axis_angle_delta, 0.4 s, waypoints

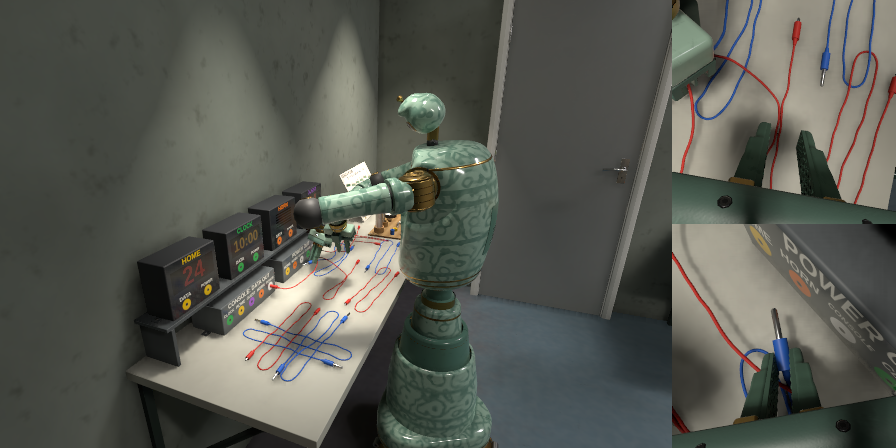R 522 5 53, 20 38 -90, 88 -48 -1, 12. L 371 37 137, 0 -38 -93, -100 1 0, 26. Base. Camera -156 1330 753, 37 -86 -34, -92 -39 -2

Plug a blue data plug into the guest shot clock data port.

right position: -0.2 -0.4 0.9; gripper: 0.0
base: 0.0 0.0 0.0
